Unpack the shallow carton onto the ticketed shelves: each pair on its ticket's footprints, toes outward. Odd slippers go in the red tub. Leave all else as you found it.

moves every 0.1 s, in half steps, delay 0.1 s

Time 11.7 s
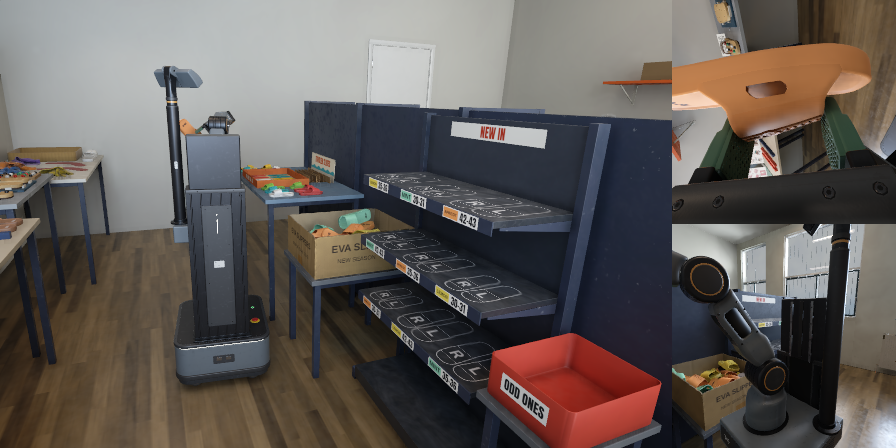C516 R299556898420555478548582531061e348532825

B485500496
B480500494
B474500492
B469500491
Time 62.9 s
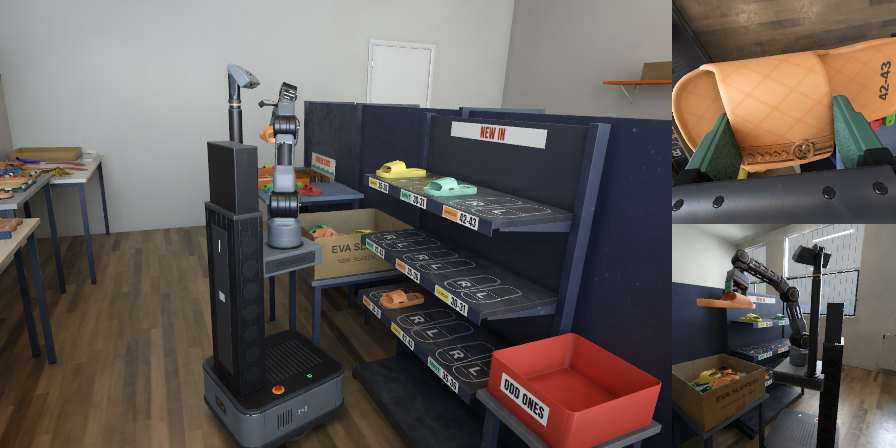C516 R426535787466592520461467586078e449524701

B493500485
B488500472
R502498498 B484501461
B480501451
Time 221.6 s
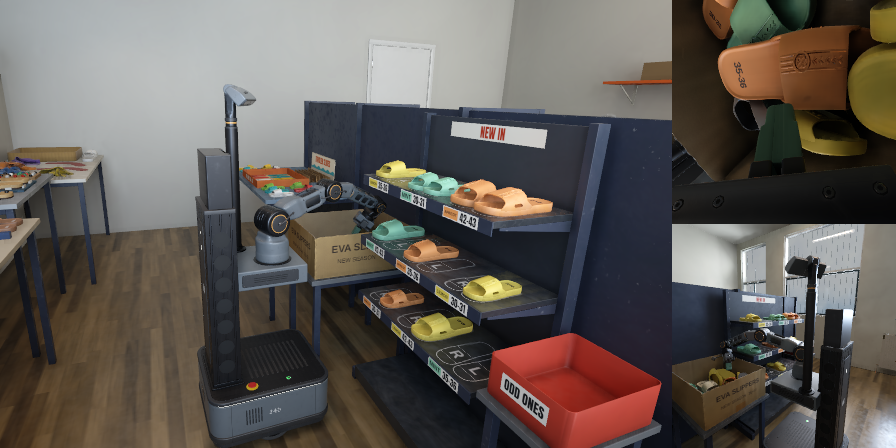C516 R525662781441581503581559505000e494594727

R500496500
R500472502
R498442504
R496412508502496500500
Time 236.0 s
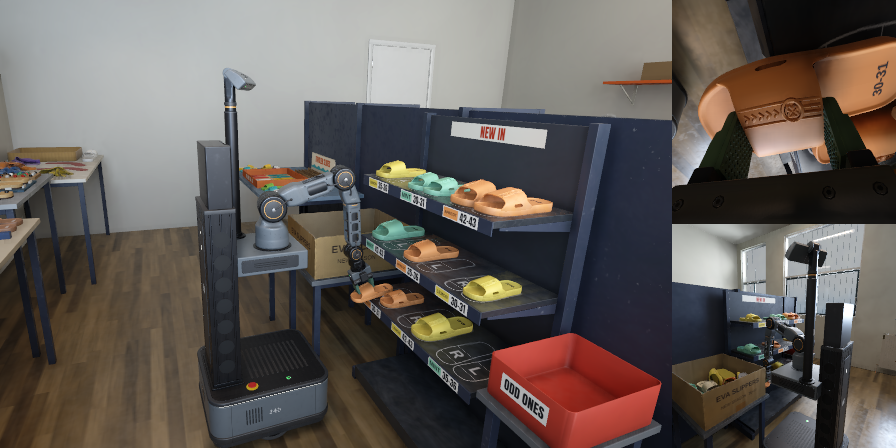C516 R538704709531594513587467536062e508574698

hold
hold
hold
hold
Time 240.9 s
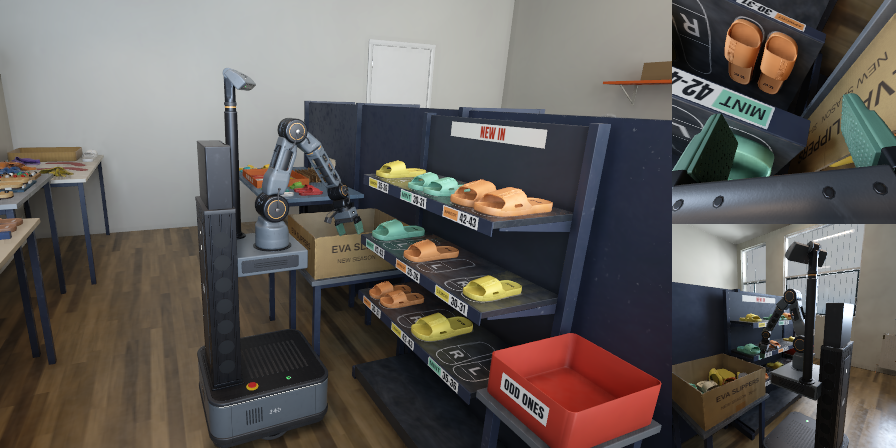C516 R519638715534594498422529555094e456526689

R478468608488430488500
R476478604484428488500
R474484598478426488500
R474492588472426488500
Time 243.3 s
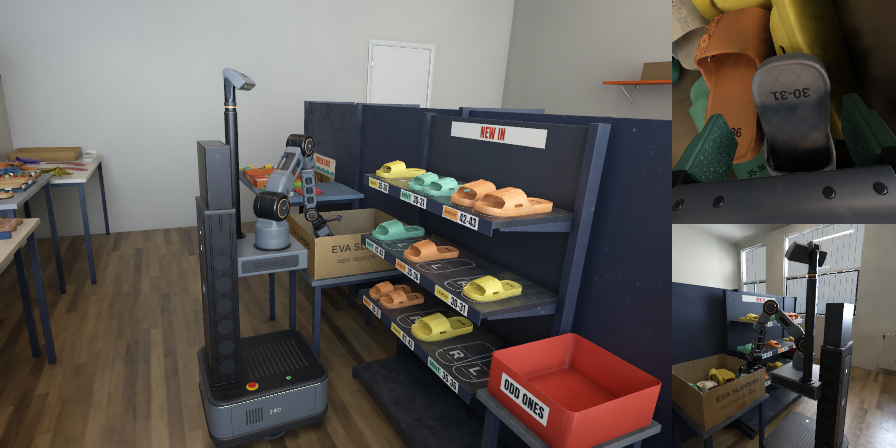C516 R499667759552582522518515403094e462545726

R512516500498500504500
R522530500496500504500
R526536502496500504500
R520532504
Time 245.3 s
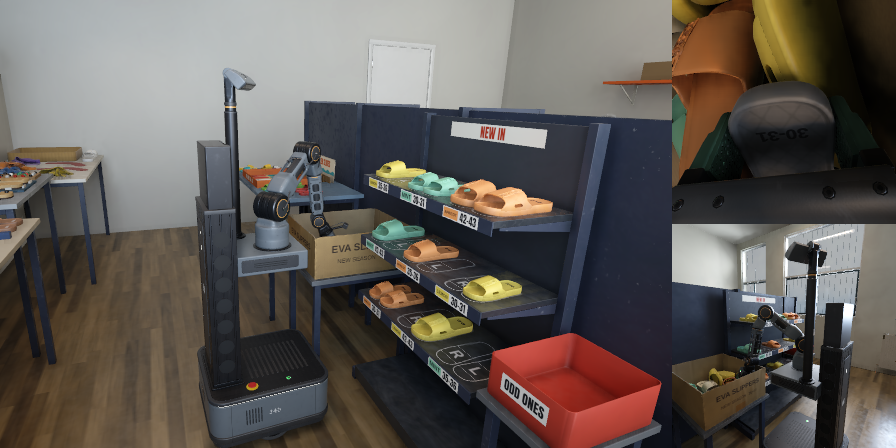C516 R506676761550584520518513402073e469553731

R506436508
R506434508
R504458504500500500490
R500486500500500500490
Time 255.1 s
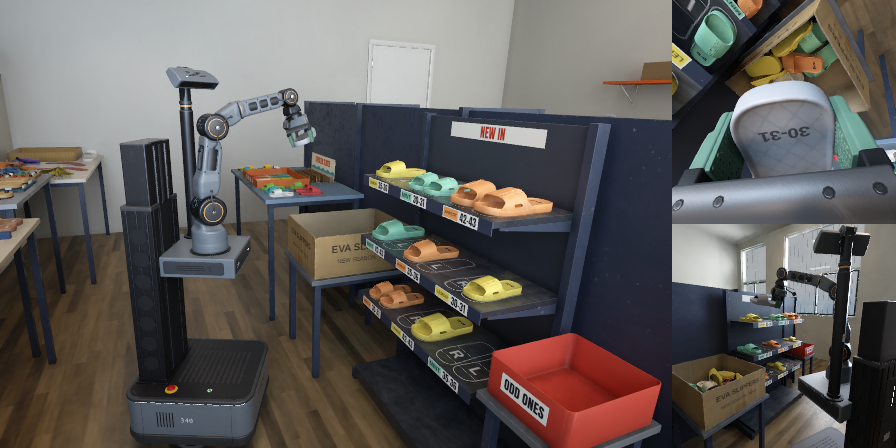C516 R466543717532594511406531512073e385524664

B509500493
B516500485
B522500477
B528500470
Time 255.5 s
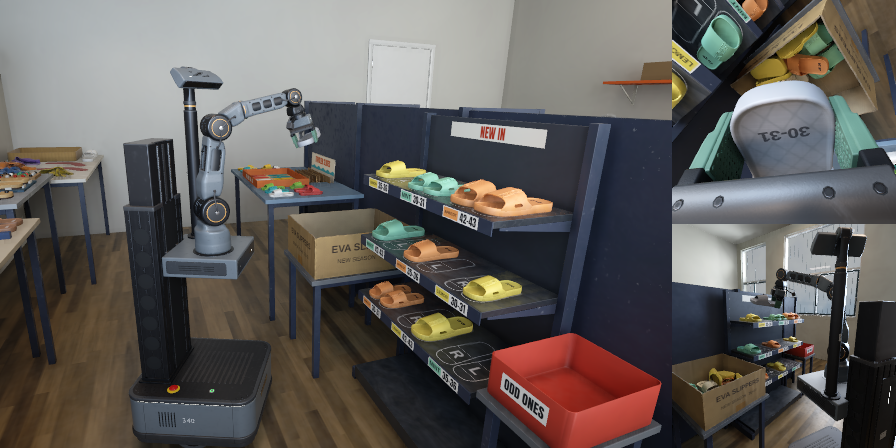C516 R472543714533594511406531514073e389524664

R502500499 B534499465
B539499460
B545498455
R501500497 B550498451
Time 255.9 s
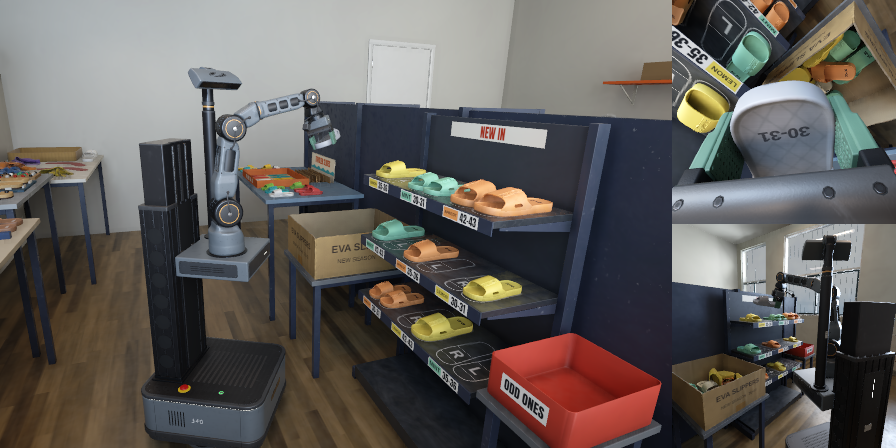C516 R492543702533594507408531523073e403524661

B555497446
B559497443
B563496439
B566496437
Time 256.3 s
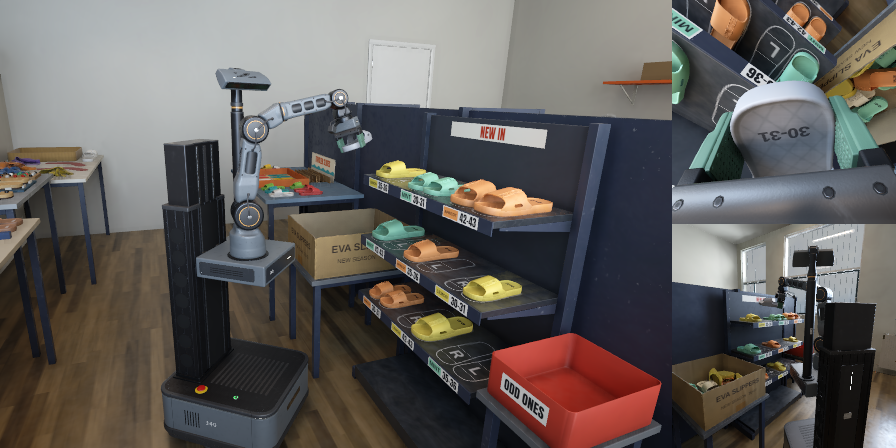C516 R522543678534594502413531538073e426524652

B569496435
B571495434
B572495431
B573495431
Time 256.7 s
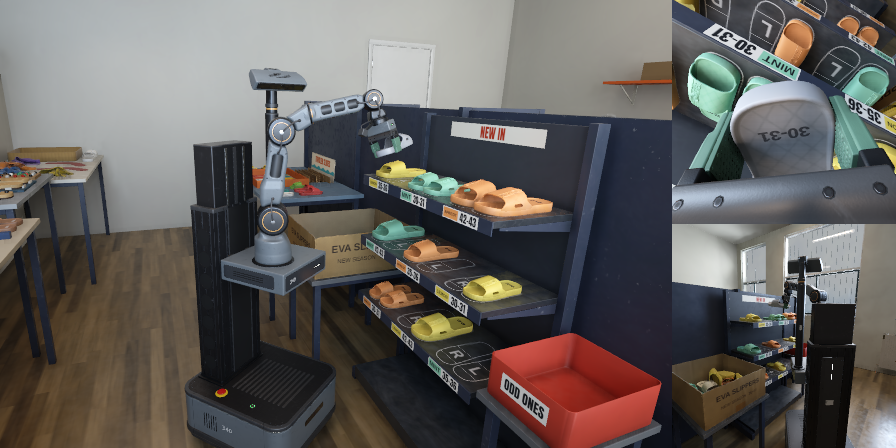C516 R552543642534594495422531555073e453524637

B573495433
B573495432
B572495433
B571495434
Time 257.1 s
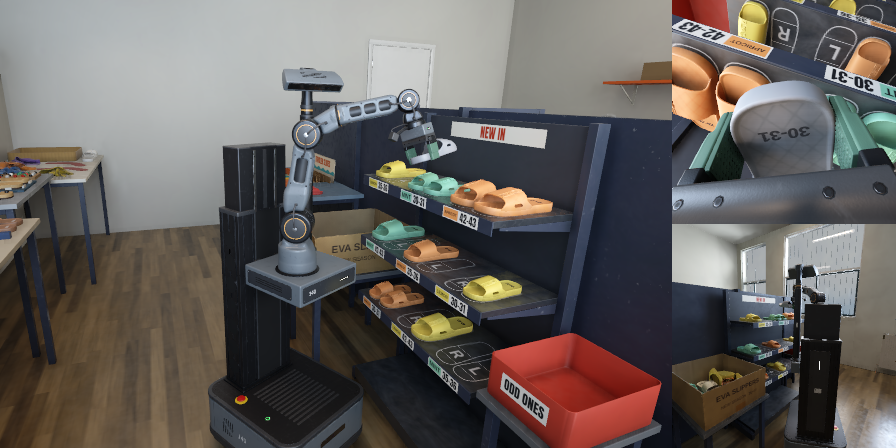C516 R576543599532594488436531570073e477524615

B569495436
B567496439
B563496442
B560496445
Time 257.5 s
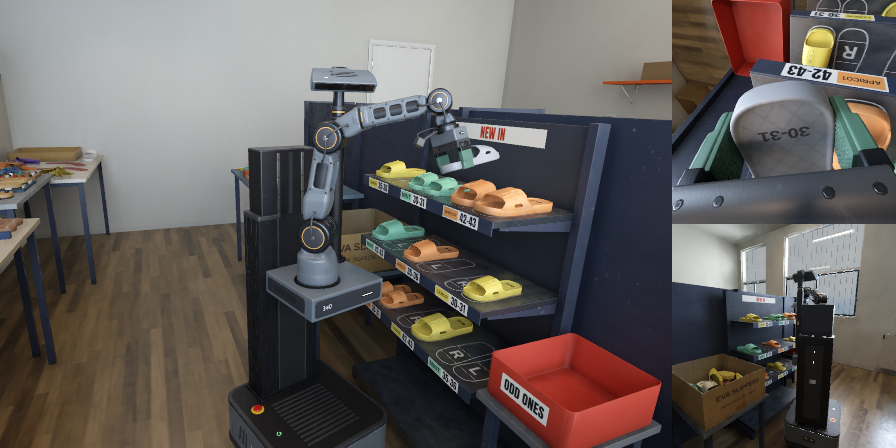C516 R589543555529594482450531581073e496524590

B556496448
B551497454
B545497459
B540498464
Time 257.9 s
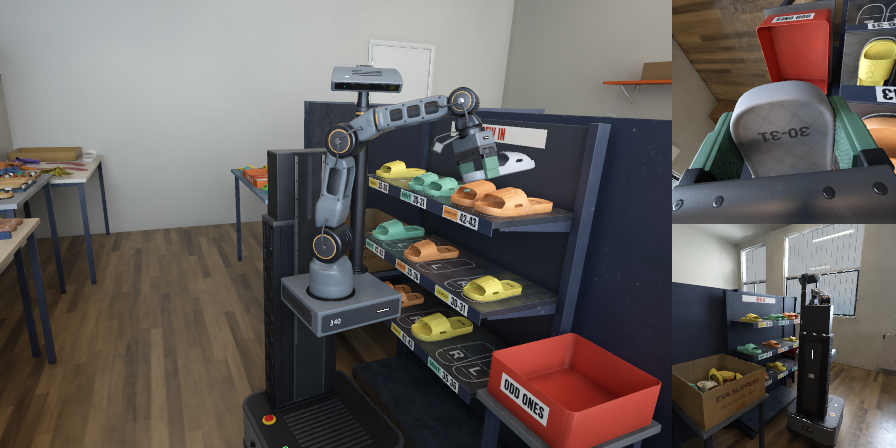C516 R594543519526594478464531588073e507524566

B535498469
R500500502 B529498475
B523499481
B516499489
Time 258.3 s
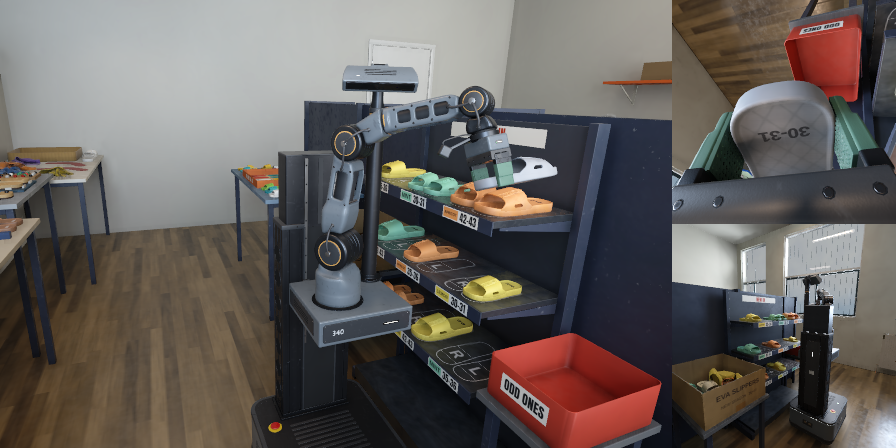C516 R593543496523594475473531591073e512524551

R500498504 B510499493
R500498504
hold
hold
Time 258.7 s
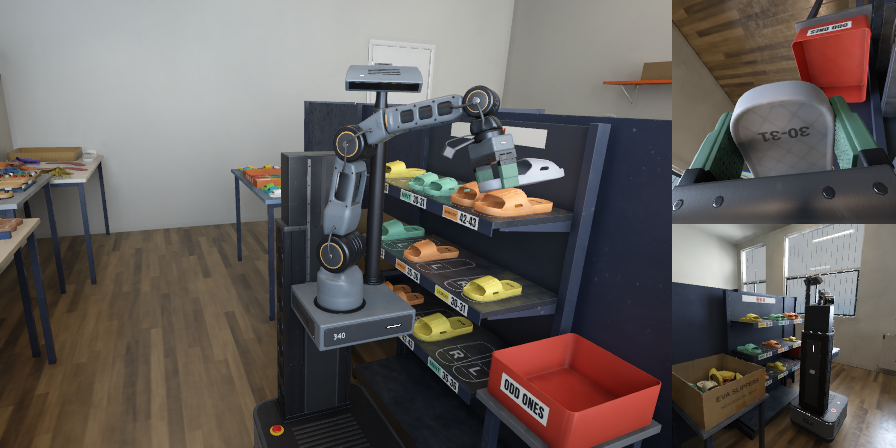C516 R594543492523594475474531591073e514524546

hold
B500500500
E506501
E522502
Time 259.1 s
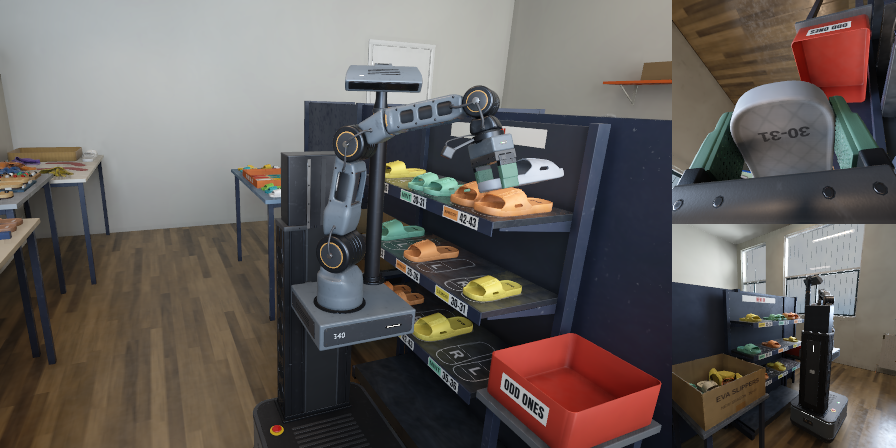C516 R594543492523594475474531591073e514524546

E545505
E572507
E598509
E622511
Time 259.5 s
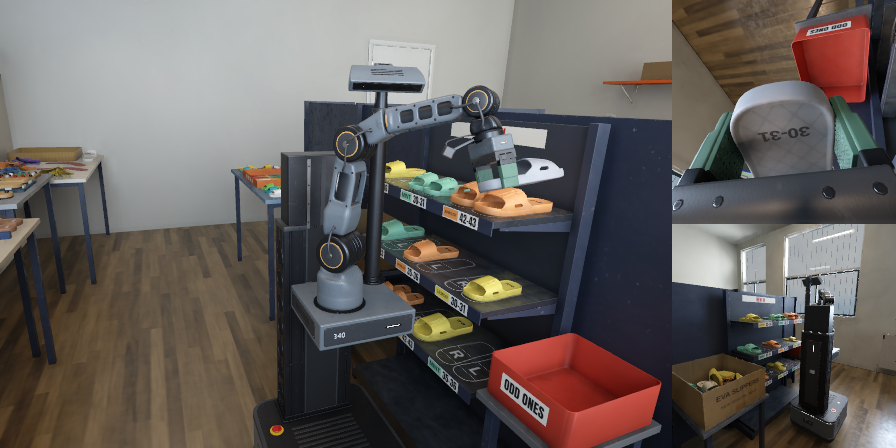C516 R594543492523594475474531591073e514524546

E642513
E658515
E670516
E676517
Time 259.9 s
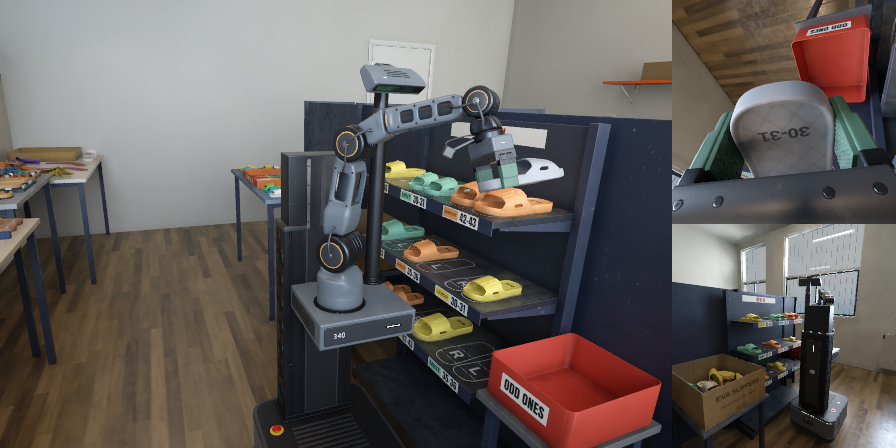C516 R594543492523594475474531591073e514524546

E676517
E671516
E660515
E645513
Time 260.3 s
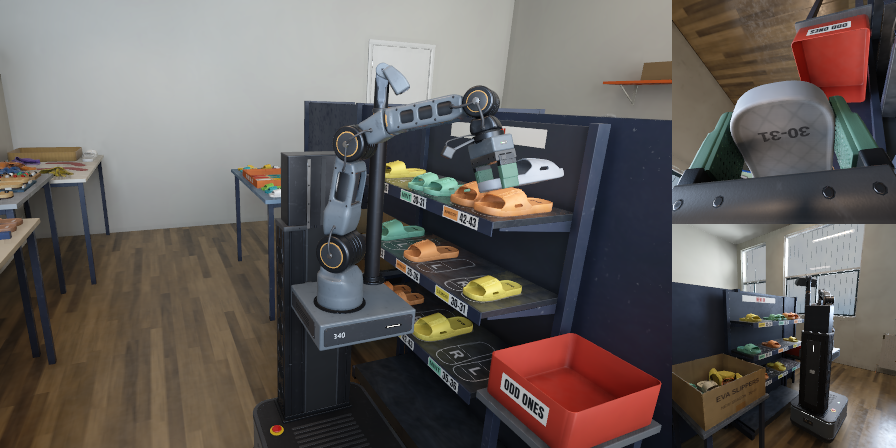C516 R594543492523594475474531591073e514524546

E626512
E603510
E576507
E548504
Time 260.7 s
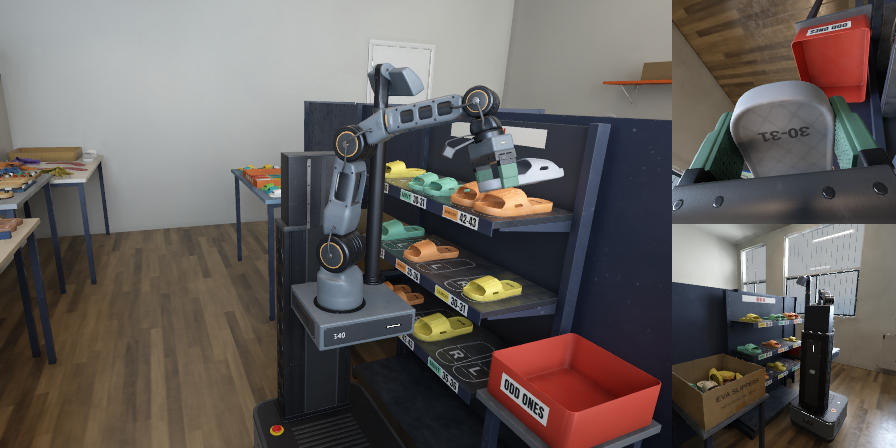C516 R594543492523594475474531591073e514524546

hold
hold
hold
hold
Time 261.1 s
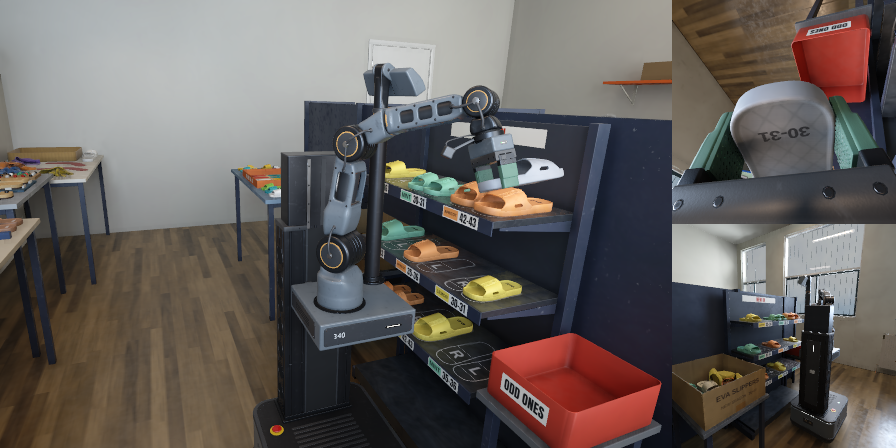C516 R594543492523594475474531591073e514524546

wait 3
B505500500
B518500500
B533500501
B546500503
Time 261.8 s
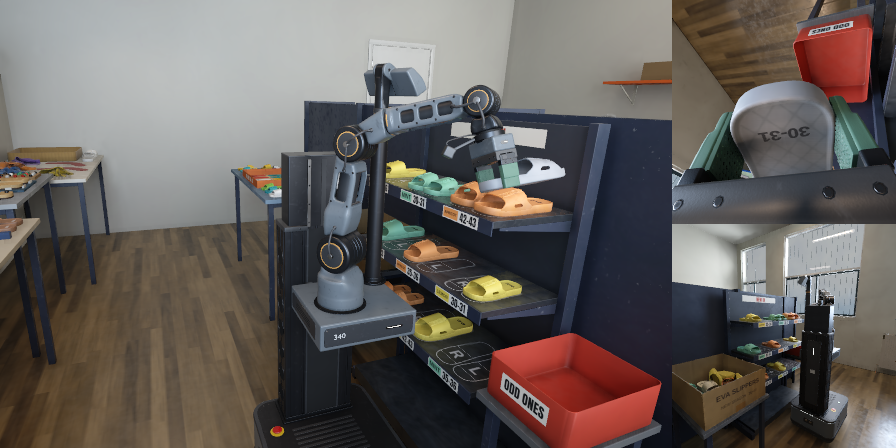C516 R594543490523594474474531591073e515523543

B553501504
B556501504
B554501502
B546500500
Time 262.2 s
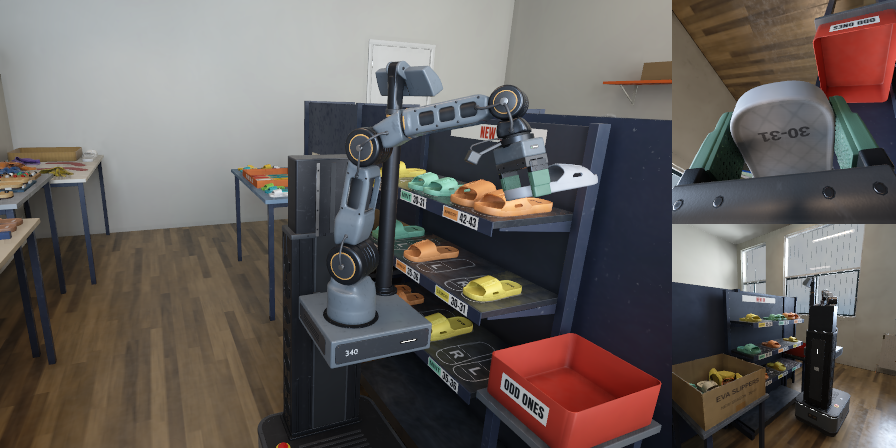C516 R603543469523594475474531591073e523524523

B534500500
B519500500
hold
hold
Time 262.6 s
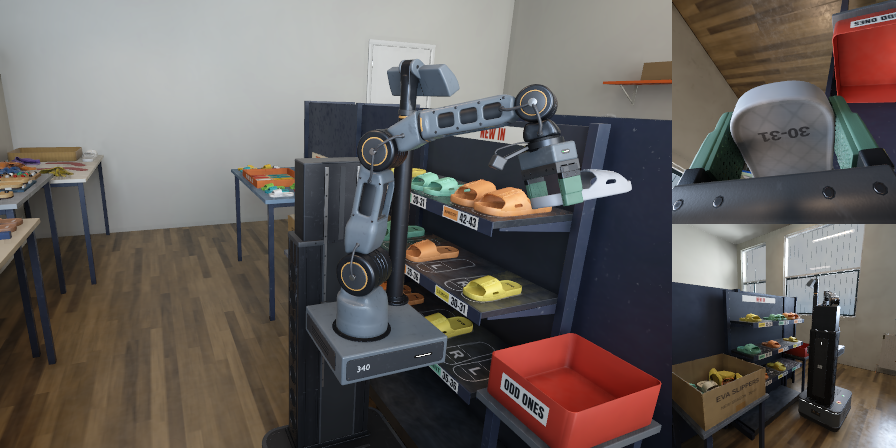C516 R609543454523594475474531592073e529524509

hold
hold
R517522507502498501500 B500500500
R536546519505494504500
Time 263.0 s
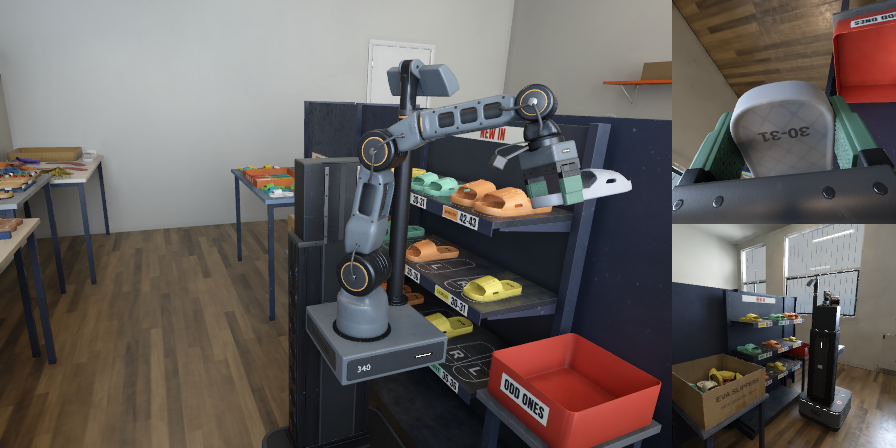C516 R609543455523594475474531591073e529524509

R552572530508492506500
R558586540509492504500
R561598549511492505500
R561604555510492507500
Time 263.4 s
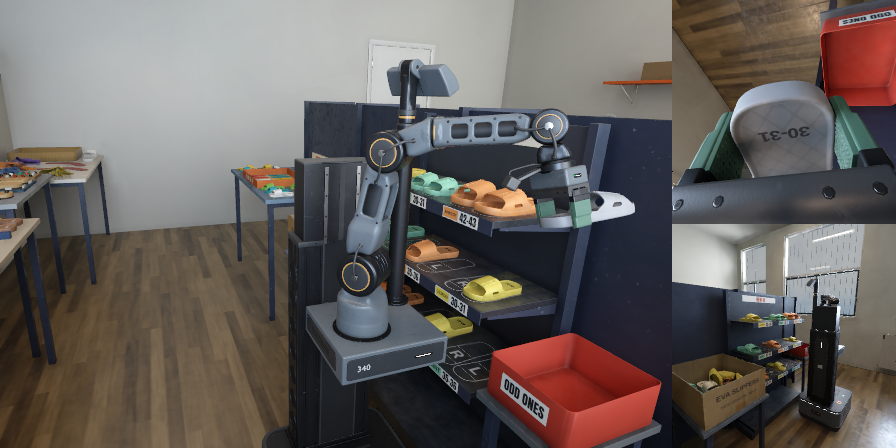C516 R619557461521596480468526591073e533524508

R559606558509494509500
R554606562507494508500
R550608567508496506500
R546608569508498506500
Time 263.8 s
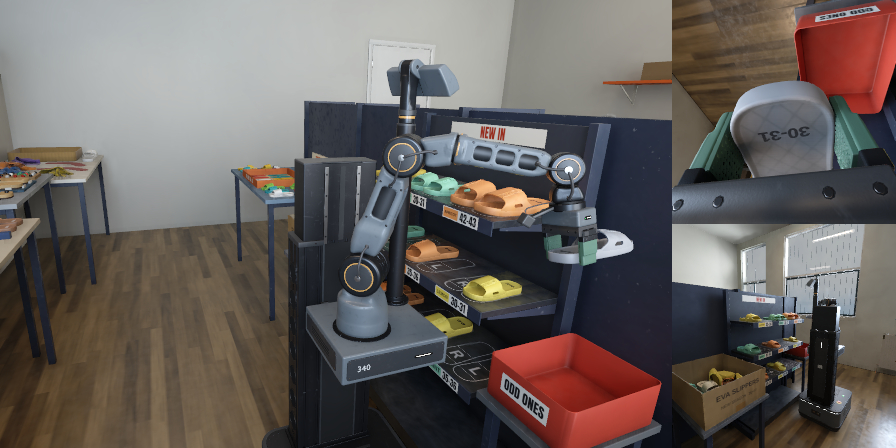C516 R631580474515598487462518591073e543526506

R544608569505498506500
R540608571505498506500
R537608572505500506500
R534608572504500505500
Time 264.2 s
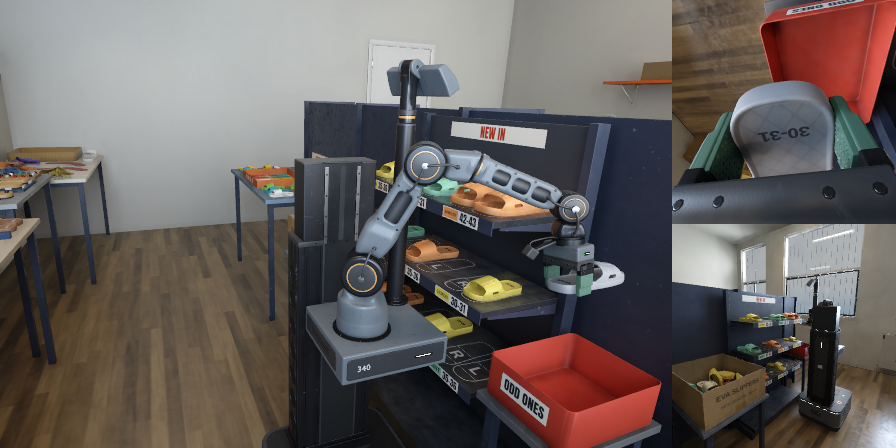C516 R640604489510599492460511591073e555531507

R534608572504500505500
R533608574505500504500
R531610570505500504500
R528610567506500502500
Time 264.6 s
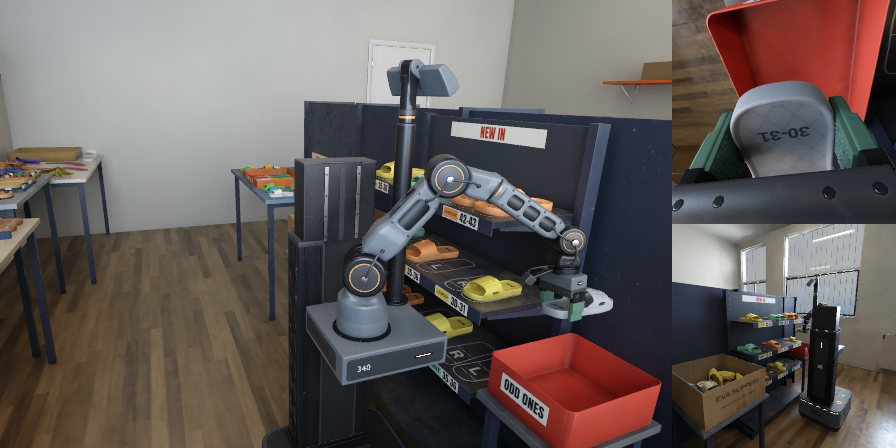C516 R648628505505600494460507591073e570540511

R525614560506500502500
R523618554506500502500
R517622545506500502500
R512622534506500499500
